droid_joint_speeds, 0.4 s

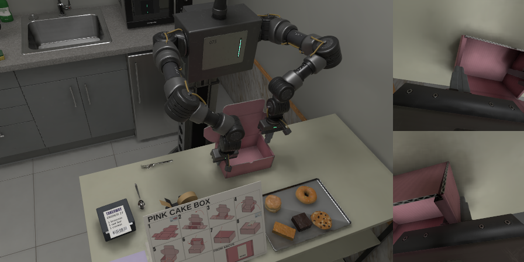R joints 92 14 -122 93 -60 17 -7, 453 -138 22, -28 3 -96, -9 -100 -1, 9. L joints 104 8 -118 104 -61 8 -1, 479 78 115, 0 0 -100, -9 -100 0, 0. Torso joints 792. Base. Camera 1263 -662 1194, -63 31 -71, 39 92 5

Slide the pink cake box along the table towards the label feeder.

[0.00, 0.01, 0.00, 0.01, 0.00, 0.00, 0.00, 1.00, -0.07, -0.02, -0.03, -0.03, 0.02, -0.07, -0.02, 1.00, 0.000, 0.000, 0.000, 0.000]
